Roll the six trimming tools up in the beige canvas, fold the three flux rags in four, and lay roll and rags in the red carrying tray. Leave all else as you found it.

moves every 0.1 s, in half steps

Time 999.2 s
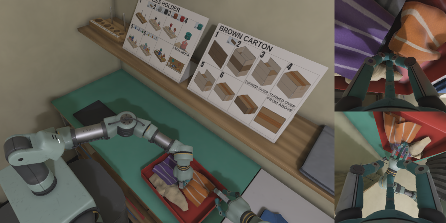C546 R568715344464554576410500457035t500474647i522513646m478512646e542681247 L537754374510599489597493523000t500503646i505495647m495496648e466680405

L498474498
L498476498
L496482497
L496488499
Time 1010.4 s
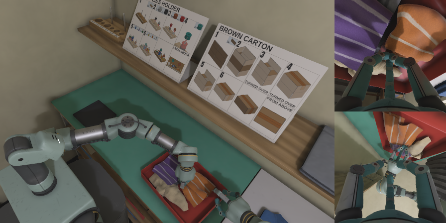C546 R568715344464554576410500457035t500474647i522513646m478512646e542681247 L537750373505600495597497525000t500502647i507496648m494495647e469676399

L502464502491484494500
L502458500489482494500
L504454501489482494500
L504454501489480494500
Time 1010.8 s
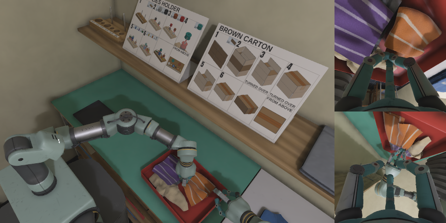C546 R568715344464554576410501457035t500474647i522513646m478512646e542681247 L538744373509599490594495534000t500502647i507496648m494495647e467674403

L504454503489480494500
L502462500491484494500
L500468502493488494500
hold
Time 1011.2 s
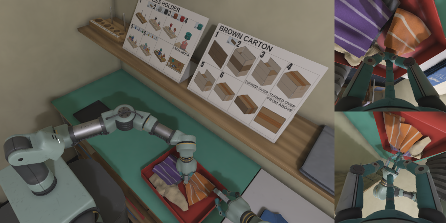C546 R568715344464554576410501457035t500474647i522513646m478512646e542681247 L539738373513598486590494543000t500502647i507496648m494495647e465671406

L498488500
hold
hold
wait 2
L498490502498496500500
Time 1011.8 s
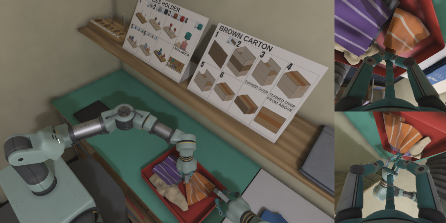C546 R568715344464554576410501457035t500474647i522513646m478512646e542681247 L539737373514598485590494543000t500502647i507496648m494495647e465670406

L498482502496490499500
L502468502492484498500
L504460503491480496500
L505454503489478496500
